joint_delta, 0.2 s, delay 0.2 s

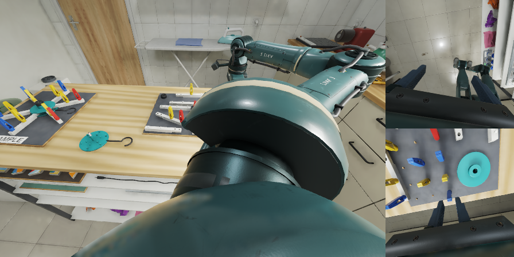R joints 85 124 -88 97 -87 87 -50, 151 -652 98, 1 0 -100, 38 -92 1, 27. L joints 125 85 -109 136 -77 99 -129, 292 320 165, 0 0 -100, 0 -100 0, 110. Torso joints 408. Base. Head -65 45. Camera 64 -73 459, 30 -64 -70, -90 -43 0

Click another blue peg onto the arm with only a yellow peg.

R499501492499500493497500 B500500500
